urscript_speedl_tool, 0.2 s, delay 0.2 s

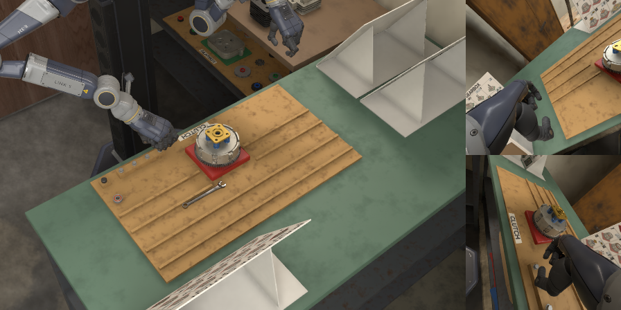R -162 1251 1089, 4 100 -1, 99 -4 -12, 8, tips 18 30 106, 18 64 108, 6 44 75, -10 40 66, -22 39 60. L 179 1101 1332, 0 100 0, -62 0 79, 24, tips 16 -20 106, 16 -74 108, 6 -44 74, -10 -40 66, -22 -39 59. Base. Camera 1303, 3 76 65, 100 -3 0

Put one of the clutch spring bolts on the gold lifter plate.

speedl(in_tool([-0.001, -0.004, 0.050, 0.00, 0.00, 0.00]), a=5) # right
rq_move(233) # right
set_thumb([0.000, 0.000, 0.000]) # right
set_index([0.000, 0.000, 0.000]) # right
set_middle([0.000, 0.000, 0.000]) # right
set_ring([0.000, 0.000, 0.000]) # right
set_little([0.000, 0.000, 0.000]) # right
speedl(in_tool([0.000, 0.000, 0.000, 0.00, 0.00, 0.00]), a=5) # left
rq_move(190) # left
set_thumb([0.000, 0.000, 0.000]) # left
set_index([0.000, 0.000, 0.000]) # left
set_middle([0.000, 0.000, 0.000]) # left
set_ring([0.000, 0.000, 0.000]) # left
set_little([0.000, 0.000, 0.000]) # left
set_base([0.000, 0.000, 0.00])
